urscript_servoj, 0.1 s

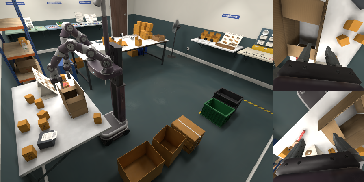R joints -8 27 4 135 0 14 36, 343 -149 1081, 0 0 -100, 47 88 0, 94. L joints -22 50 2 87 0 41 -66, 498 11 1067, -1 0 -100, 100 2 0, 50. Torso joints 878. Base. Camera 598 1332 1854, -51 -63 -59, -79 61 3
servoj([-0.1410, 0.4763, 0.0686, 2.3563, -0.0026, 0.2377, 0.6340]) # right
rq_move(0) # right
servoj([-0.3878, 0.8728, 0.0377, 1.5151, -0.0036, 0.7204, -1.1579]) # left
rq_move(121) # left
set_torso([0.878])
set_base([0.000, 0.000, 0.0000])

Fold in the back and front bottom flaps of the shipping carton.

servoj([-0.1415, 0.4764, 0.0684, 2.3557, -0.0041, 0.2389, 0.6326]) # right
servoj([-0.3871, 0.8815, 0.0440, 1.5157, -0.0036, 0.7053, -1.1586]) # left
